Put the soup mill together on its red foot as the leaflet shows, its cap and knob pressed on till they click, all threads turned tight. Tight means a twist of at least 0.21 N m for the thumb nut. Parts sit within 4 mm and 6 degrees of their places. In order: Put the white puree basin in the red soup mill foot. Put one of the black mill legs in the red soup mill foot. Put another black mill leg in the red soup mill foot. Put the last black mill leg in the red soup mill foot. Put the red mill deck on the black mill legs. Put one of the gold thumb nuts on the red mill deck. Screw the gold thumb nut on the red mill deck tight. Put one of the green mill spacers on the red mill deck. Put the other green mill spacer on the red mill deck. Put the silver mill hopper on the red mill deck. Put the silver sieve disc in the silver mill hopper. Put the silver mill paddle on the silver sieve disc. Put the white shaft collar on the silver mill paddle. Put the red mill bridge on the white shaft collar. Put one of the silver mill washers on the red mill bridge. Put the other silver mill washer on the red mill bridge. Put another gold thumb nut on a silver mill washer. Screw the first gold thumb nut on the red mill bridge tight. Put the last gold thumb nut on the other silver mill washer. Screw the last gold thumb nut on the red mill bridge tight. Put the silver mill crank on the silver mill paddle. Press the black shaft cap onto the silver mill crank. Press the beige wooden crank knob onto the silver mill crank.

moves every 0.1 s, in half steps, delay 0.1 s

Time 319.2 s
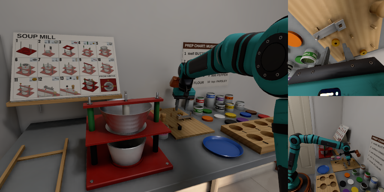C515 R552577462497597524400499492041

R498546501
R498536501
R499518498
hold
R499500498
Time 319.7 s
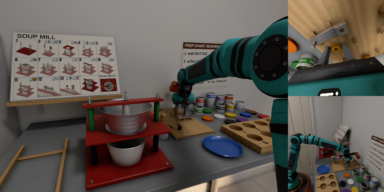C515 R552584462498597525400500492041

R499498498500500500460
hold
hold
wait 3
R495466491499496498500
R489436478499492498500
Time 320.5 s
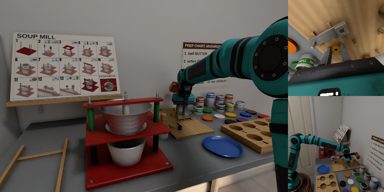C515 R552585462498597525400500492027

R476414449499480498500
R462414420497468499500
R452418400496458499500
R447422391493454498500
R447426389494454500500
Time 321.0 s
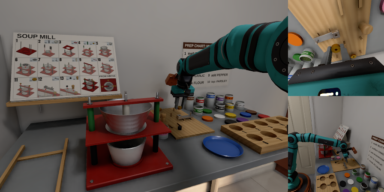C515 R545568448495597523404501472027

R447426389496454499500
R447428389496454501500
R444426388496454501500
R444426388496454501500
R446426387496454501500
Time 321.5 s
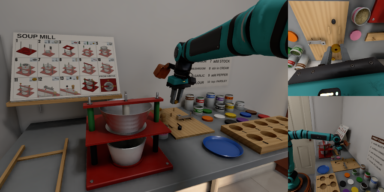C515 R534553425489598517419501441027

R446426387499454503500
R447426389499452503500
R447426389499452504500
R447426389499454504500
R447426389499454504500
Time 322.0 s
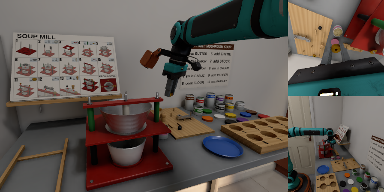C515 R523539404483598512442500419027

R447426389499454504500
R447430391502454506500
R451438398502458506500
R462472420502468506500
R475506447499478504500
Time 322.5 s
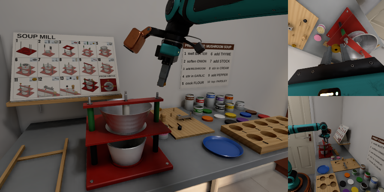C515 R512524380477597507472500404027

R488520474
hold
R499502496
hold
hold
R501508497
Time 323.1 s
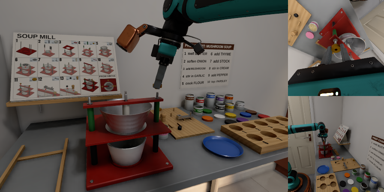C515 R509526374475597504482499402027

R501518497
R501522497
R501518497
hold
hold
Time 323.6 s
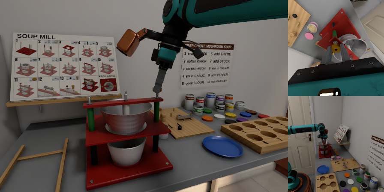C515 R509529374475597504482499402027

hold
R501498497
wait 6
R502508499
R502518499500506500500
R502518499500540500500
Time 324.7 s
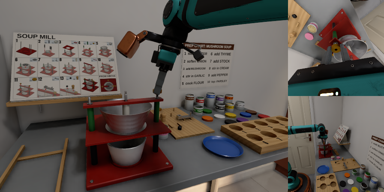C515 R509531374475597504481499402027

R501508497500580500500
R502502499502610499500
R502502499500618500500
R503502497500596500500
R501502497500556500500
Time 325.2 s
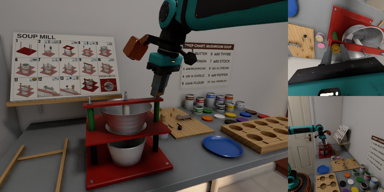C515 R509532374484597519423500437027

R501502497500522500500
hold
hold
R501502497500500500514
hold
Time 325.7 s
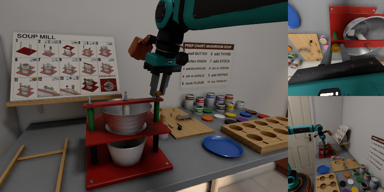C515 R510532374486597521417500445037

hold
R501498497492500494500
R503498497478500484500
R501500497468500478500
R501500497466500477500
